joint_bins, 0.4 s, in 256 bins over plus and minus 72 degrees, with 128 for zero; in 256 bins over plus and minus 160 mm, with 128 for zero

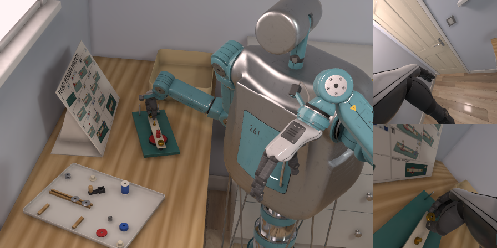R joints -20 6 69 113 -2 -84 52, 42 -642 53, 1 0 -100, -40 -92 0, 18, tips 13 29 124, 24 62 125, 6 61 124. L joints 107 55 -51 116 84 -111 54, 426 267 504, 0 0 -100, -100 0 0, 96, tips 15 12 123, 21 -106 124, 4 -106 125. Torso joints 343. Base. Camera 1133 766 1188, -56 -62 -55, -76 65 5

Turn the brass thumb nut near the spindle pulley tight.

159 140 131 106 88 92 170 43 126 118 131 129 132 129 128 131 129 128 128 128 128 128 128 128 255 128 128 128 128 128 128 128 128 128 128 128 128 128
